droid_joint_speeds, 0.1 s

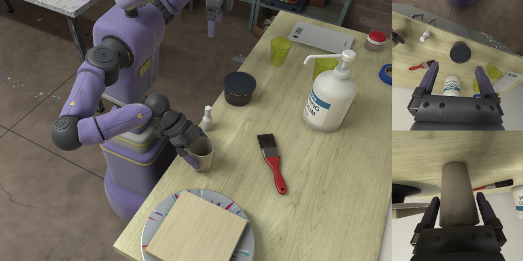R joints 83 80 -69 132 55 -69 57, 412 -241 64, 70 0 -72, 0 100 0, 68. L joints 144 15 -85 73 129 -115 78, 324 24 276, 0 0 -100, -15 99 0, 68. Torso joints 230. Camera 626 -724 801, -27 57 -77, 90 43 0

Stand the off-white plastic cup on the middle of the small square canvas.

[-0.01, -0.01, -0.01, -0.01, -0.02, 0.01, 0.00, 0.04, 0.00, 0.00, 0.00, 0.00, 0.00, 0.00, 0.00, 0.00, 0.000]
